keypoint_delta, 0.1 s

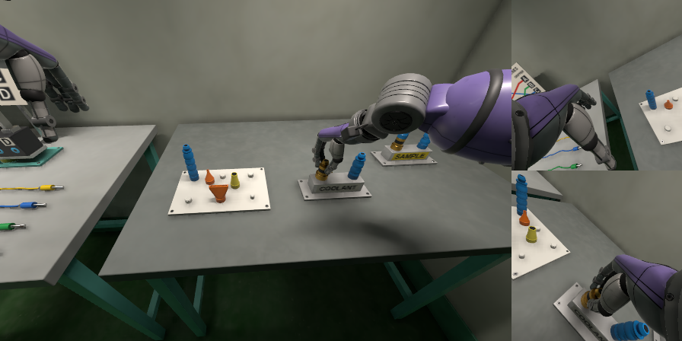R 179 308 389, 0 100 0, -33 0 95, 17, tips 16 30 124, 24 62 125, 5 63 125, -10 42 56. L -316 136 301, 0 100 0, 30 0 -95, 96, tips 15 12 123, 21 -106 124, 4 -106 125, -13 -107 122. Camera 398, 0 64 77, 100 0 0

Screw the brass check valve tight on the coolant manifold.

R502500501485500513515500487t501519494i498489496m500489495r500500500 L501500500
